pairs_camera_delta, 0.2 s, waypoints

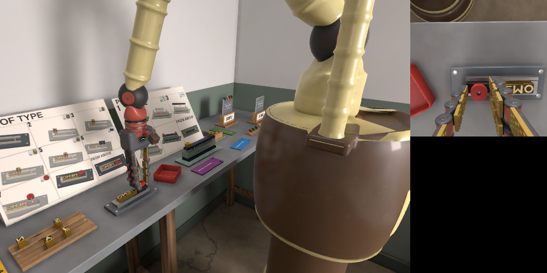R -211 141 793, -2 93 36, -58 28 -76, 33. Base. Camera 1332, 2 -93 -36

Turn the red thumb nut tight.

position x=-1 y=-1 z=+0 rotation rx=+1.0 ry=-28.3 rz=-11.1 | base forward=+0 left=+0 turn_left=+0.0
